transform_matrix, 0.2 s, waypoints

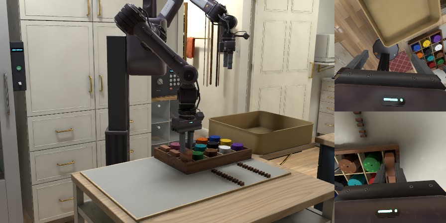R 209 -528 97, 0 1 -100, -84 -54 0, 23. L 440 -55 374, 0 0 -100, 0 -100 0, 110. Base. Camera 108 -1868 523, 2 98 -21, 100 -2 1
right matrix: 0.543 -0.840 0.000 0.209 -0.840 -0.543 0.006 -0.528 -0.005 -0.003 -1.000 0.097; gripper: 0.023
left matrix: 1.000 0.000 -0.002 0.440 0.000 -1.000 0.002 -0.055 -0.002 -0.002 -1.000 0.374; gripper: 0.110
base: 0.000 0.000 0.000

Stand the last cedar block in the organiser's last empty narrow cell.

right matrix: 0.543 -0.840 0.001 0.209 -0.840 -0.543 0.005 -0.529 -0.004 -0.003 -1.000 0.077; gripper: 0.013
left matrix: 1.000 0.000 -0.002 0.441 0.000 -1.000 0.002 -0.056 -0.002 -0.002 -1.000 0.373
